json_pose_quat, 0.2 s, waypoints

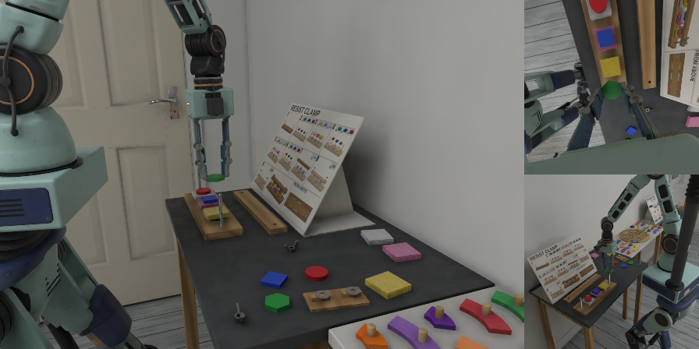R 328 199 156, 0 -1 -100, 95 31 0, 39. Base. Camera 355 -714 386, 9 96 -26, 99 -10 -3
{"arm": {"position": [0.328, 0.199, 0.156], "rotation": [0.004, 0.589, 0.808, -0.002], "gripper": 0.039}, "base": [0.000, 0.000, 0.000]}

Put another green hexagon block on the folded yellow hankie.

{"arm": {"position": [0.325, 0.229, 0.126], "rotation": [0.004, 0.607, 0.795, 0.003], "gripper": 0.033}}
